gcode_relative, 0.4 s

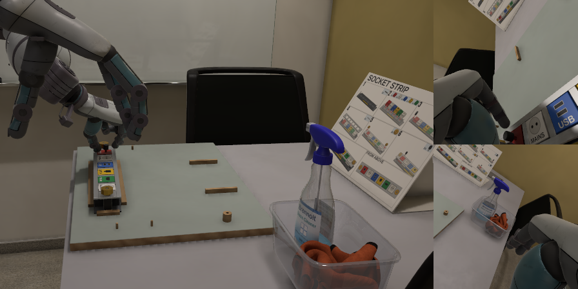R 613 -323 312, 0 0 -100, 100 0 0, 119, tips 21 -14 152, 30 130 154, 6 130 155. L 665 304 80, 0 48 -88, -97 -22 -11, 15, tips 22 -31 153, 24 -79 154, 9 -54 83. Base. Camera 638 -946 487, 24 92 -31, 97 -24 5

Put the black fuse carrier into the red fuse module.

T2 G91 G1 X-1.5 Y1.3 Z3.8 A-8.8 B-1.4 C-0.6 S13.7
T2 M100 (thumb) -0.5 -4.3 0.0
T2 M100 (index) -0.3 1.2 0.2
T2 M100 (middle) 0.0 0.1 5.9
